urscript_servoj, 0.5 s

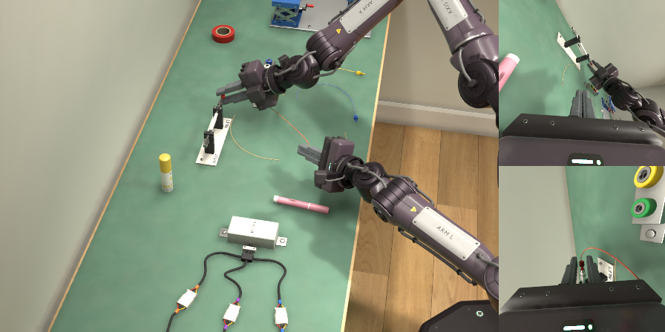R joints 22 120 -72 105 7 -27 39, 391 -730 61, 63 -62 -47, -33 34 -88, 17. L joints 65 -18 -92 71 -9 -10 132, 358 -450 80, 10 -96 -25, -40 -27 88, 0. Torso joints 589. Camera 1205 608 1305, -40 -61 -69, -83 55 0
servoj([0.3882, 2.0979, -1.2491, 1.8335, 0.1135, -0.4661, 0.6786]) # right
rq_move(215) # right
servoj([1.1279, -0.3205, -1.6113, 1.2307, -0.1518, -0.1771, 2.3012]) # left
rq_move(255) # left
set_torso([0.589])

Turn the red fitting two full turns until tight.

servoj([0.3919, 2.1062, -1.2275, 1.8256, 0.0582, -0.4206, 0.6986]) # right
rq_move(255) # right
servoj([1.1282, -0.3197, -1.6110, 1.2303, -0.1527, -0.1759, 2.3014]) # left
rq_move(248) # left
